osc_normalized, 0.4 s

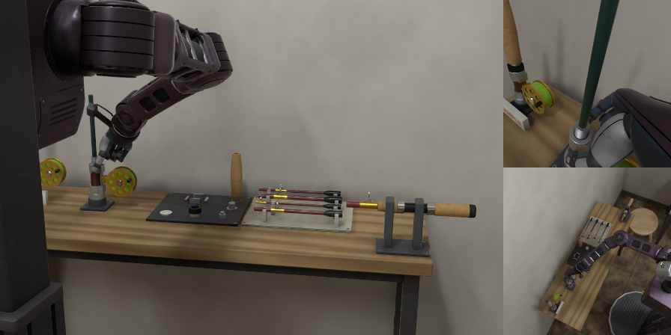R 548 158 90, -19 47 -86, 93 36 -1, 25, tips 14 13 104, 14 65 105, 6 37 56, -9 36 49, -18 35 45. Base. Camera -802 -627 537, 91 29 -28, 30 -95 0

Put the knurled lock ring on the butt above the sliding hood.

[0.035, -0.267, 0.148, 0.000, 0.001, -0.039, 0.37, 0.000, 0.000, 0.000, -0.006, -0.002, 0.000, 0.000, -0.002, 0.018, 0.000, -0.010, 0.022, 0.002, -0.007, 0.013, 0.000, 0.000, 0.000]
